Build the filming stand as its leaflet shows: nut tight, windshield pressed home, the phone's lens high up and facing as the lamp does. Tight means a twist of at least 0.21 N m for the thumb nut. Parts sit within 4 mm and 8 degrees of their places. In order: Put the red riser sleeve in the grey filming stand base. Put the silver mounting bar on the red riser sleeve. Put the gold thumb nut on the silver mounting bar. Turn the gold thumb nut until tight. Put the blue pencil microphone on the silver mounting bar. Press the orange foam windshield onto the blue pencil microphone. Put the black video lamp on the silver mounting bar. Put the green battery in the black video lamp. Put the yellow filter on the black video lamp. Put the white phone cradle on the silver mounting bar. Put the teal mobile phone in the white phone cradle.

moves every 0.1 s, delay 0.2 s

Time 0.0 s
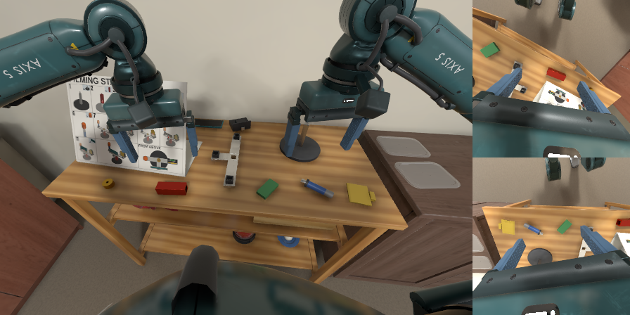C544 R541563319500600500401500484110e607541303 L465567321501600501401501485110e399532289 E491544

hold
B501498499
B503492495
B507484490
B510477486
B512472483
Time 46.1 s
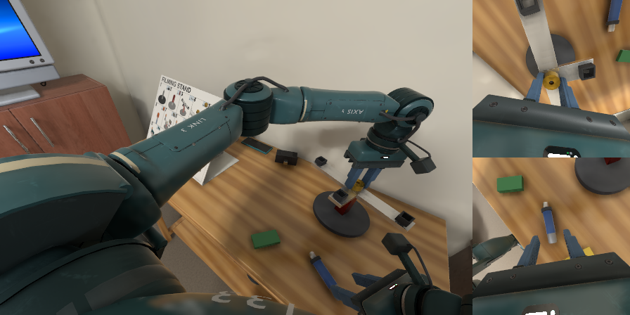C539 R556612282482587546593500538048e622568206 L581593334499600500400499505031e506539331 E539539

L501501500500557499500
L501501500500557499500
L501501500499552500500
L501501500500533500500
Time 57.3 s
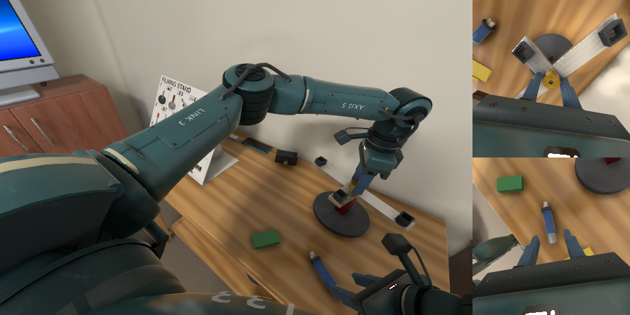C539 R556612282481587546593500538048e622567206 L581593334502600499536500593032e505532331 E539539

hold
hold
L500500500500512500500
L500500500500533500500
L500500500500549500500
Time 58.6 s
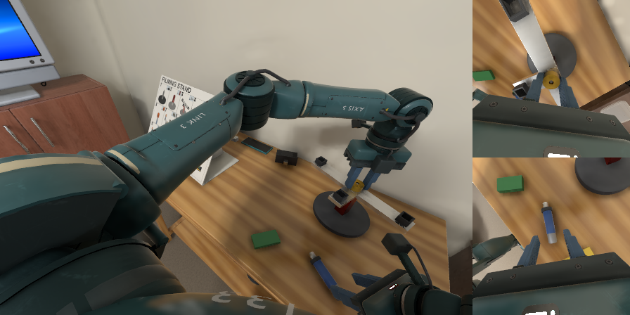C539 R556612282482587546593500538048e622567206 L581593334500600499598500479031e506535331 E539539

L502499501500556499500
L502499501499556499500
L502499500499555499500
L502499500499555499500
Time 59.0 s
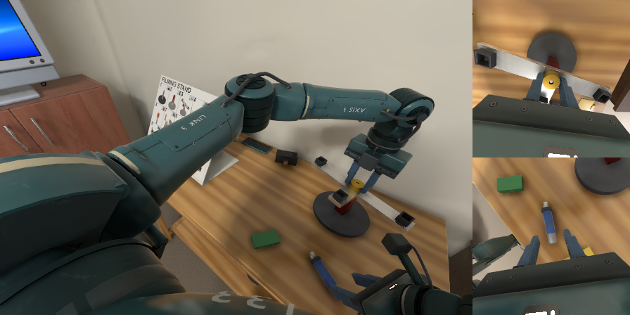C539 R556612282482587546593500538048e622567206 L581593334498600499553500415031e507536331 E539539

L502499500499555498500
L502499500498555499500
L502499500498556499500
L502499500499556499500
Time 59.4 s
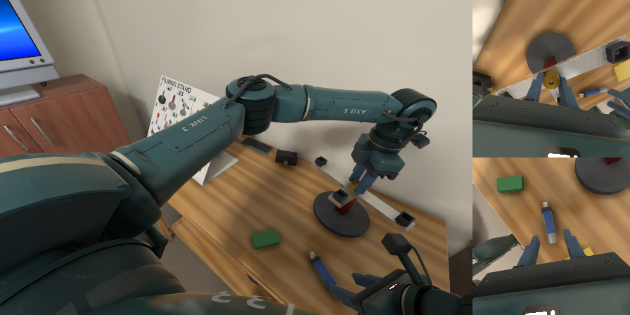C539 R556612282482587546593500538048e622567206 L581593334498600500466500406031e507537331 E539539

L502499500499555499500
L502499500499555499500
L501499499499555499500
L501499499499555500500
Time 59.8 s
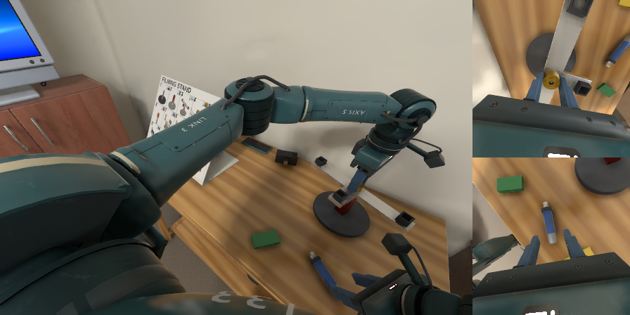C539 R556612282482587546593500538048e622567206 L581594334499600501409500460031e506538331 E539539

L501498499499555500500
L501498499499556500500
L501498499499556500500
L501498500499555500500
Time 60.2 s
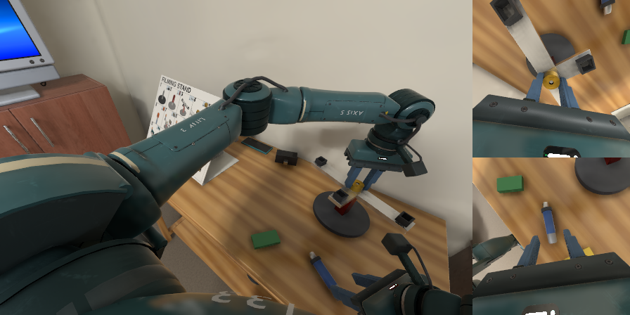C539 R556612282481587546593500538048e622567206 L581594334500600501407500538031e506539331 E539539

L501498500499555500500
L501498500499543499500
L501498500500522499500
hold
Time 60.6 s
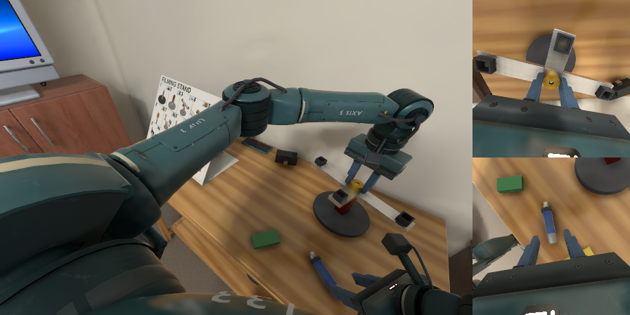C539 R556612282481587546593500538048e622567206 L581594334500600501454500589031e506539332 E539539

hold
L501498500500500500515
L501498500500500500512
hold
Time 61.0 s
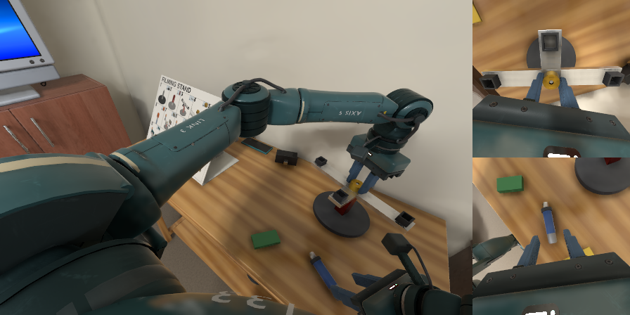C539 R556612282482587546593500538048e622567206 L581594334501600500473500596031e506539332 E539539

hold
L499501500500496500500
L499500500500479500500
L500500500501461500500
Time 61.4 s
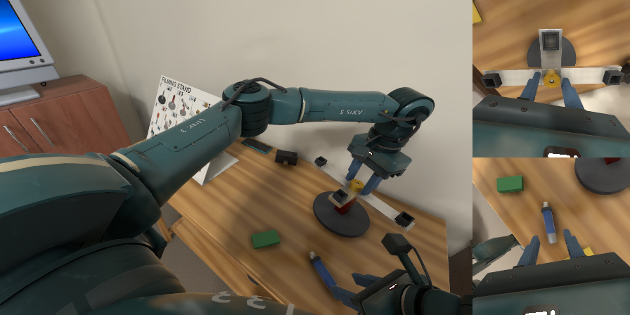C539 R556612282482587546593500538048e622567206 L581593334501600500472500596043e506539332 E539539

L500500500501451500500
L500500500500449500500
L500499500500449500500
L500499500500450500500
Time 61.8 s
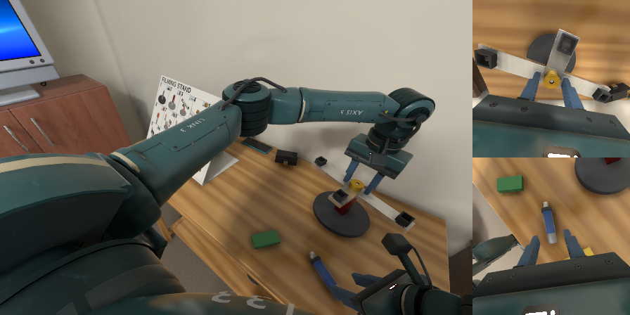C539 R556612282481587546593500538048e622567206 L581593334501600501432500573043e506539332 E539539

L500500500501450500500
L500500500501449500500e502496499
L500500500500449500500
L500500500500449500500
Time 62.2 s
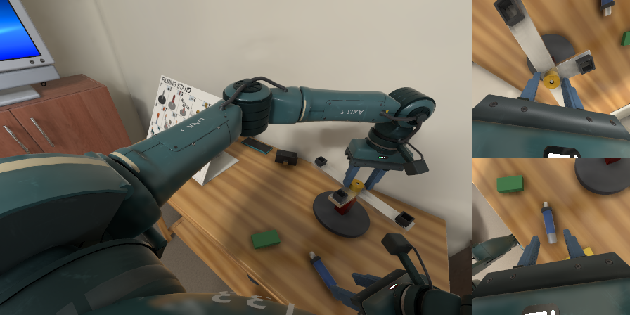C539 R556612282482587546593500538048e622567206 L581593334500600501400500499043e506538331 E539539

L500501500500450500500
L500500500500450500500
L500500500500449501500
L500500500501449501500
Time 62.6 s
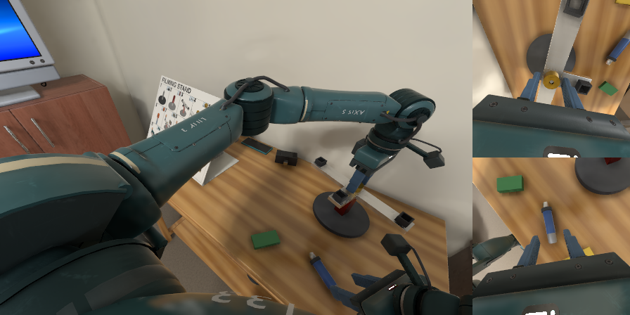C539 R556612282481587546593500538048e622567206 L581594334499600500427500432043e506538331 E539539

L500500500501450500500
L500500500501449500500
L500500500500449500500
L500500500500453500460e499495500
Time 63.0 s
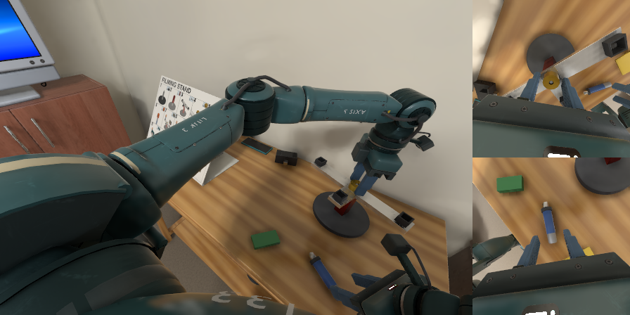C539 R556612282481587546593500538048e622567206 L581593334499600500483500401043e507538331 E539539

L500500501500470500460
L500500500500489500460
L500500499500498500467
L500500500500503500500
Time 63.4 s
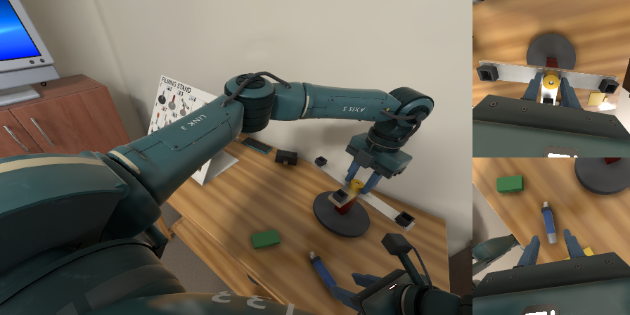C539 R556612282482587546593500538048e622567206 L581593334500600499544499410033e507536331 E539539

L500500500500521500500
L500500500500540500500
L500500500500549500500
L500500500500550500500
